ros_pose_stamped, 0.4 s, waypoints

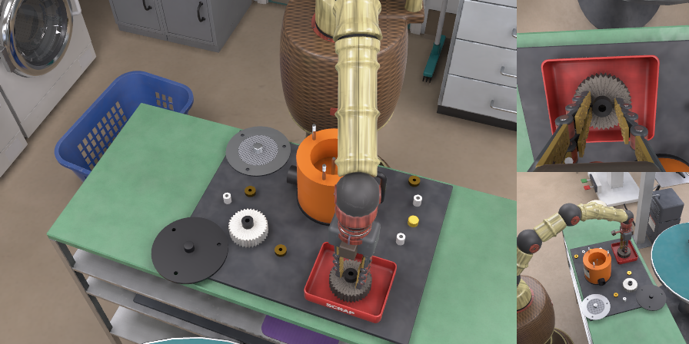R 782 29 928, 0 0 -100, -29 -96 0, 35. Base. Camera 1472 -16 2124, -62 -12 -78, -10 99 -7
pose: {position: {x: 0.7821, y: 0.0290, z: 0.9282}, orientation: {x: -0.989, y: 0.147, z: -0.001, w: 0.000}}
gripper: {position: 0.0352}
base: {forward: 0.0000, left: 0.0000, turn_left: 0.000}

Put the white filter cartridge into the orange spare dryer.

pose: {position: {x: 0.7596, y: -0.0114, z: 0.9672}, orientation: {x: -0.989, y: 0.147, z: -0.001, w: 0.000}}
gripper: {position: 0.0461}
